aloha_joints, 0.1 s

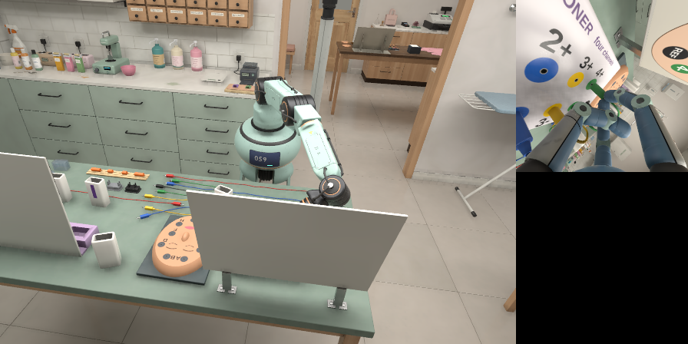R joints -20 69 38 -58 78 111, 699 50 89, 25 -76 -60, 19 -57 80, 18, tips 0 29 102, 8 8 145, -8 8 145. Torso joints 284. Base. Camera 1378 95 755, -84 -8 -54, -12 99 4
[-0.350, 1.205, 0.665, -1.004, 1.367, 1.937, 0.13, 0.000, 0.029, 0.102, 0.008, 0.008, 0.145, -0.008, 0.008, 0.145, 0.284, 0.000, 0.000, 0.000]

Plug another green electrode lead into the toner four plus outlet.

[-0.352, 1.239, 0.626, -0.997, 1.372, 1.929, 0.03, 0.000, 0.028, 0.102, -0.001, 0.003, 0.139, 0.001, 0.002, 0.139, 0.284, 0.000, 0.000, 0.000]
